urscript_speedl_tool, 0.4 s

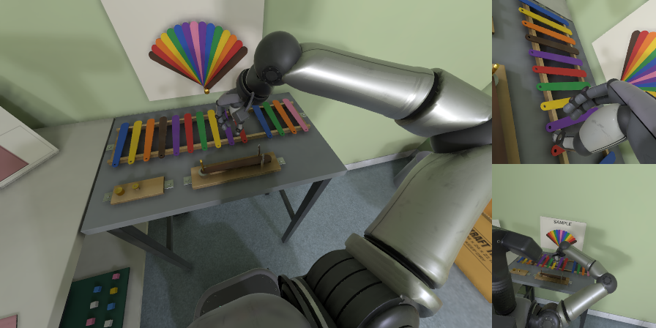R -36 289 336, 0 100 0, -77 0 64, 24, tips 12 21 104, 20 58 105, 5 58 105, -8 34 55. Base. Camera 390, 0 79 61, 100 0 0

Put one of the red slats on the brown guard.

speedl(in_tool([0.000, 0.000, 0.000, 0.00, 0.00, 0.00]), a=5)
rq_move(90)
set_thumb([0.002, -0.072, 0.000])
set_index([-0.013, 0.071, 0.001])
set_middle([0.000, -0.052, -0.083])
set_ring([0.000, 0.000, 0.000])
set_base([0.000, 0.000, 0.000])
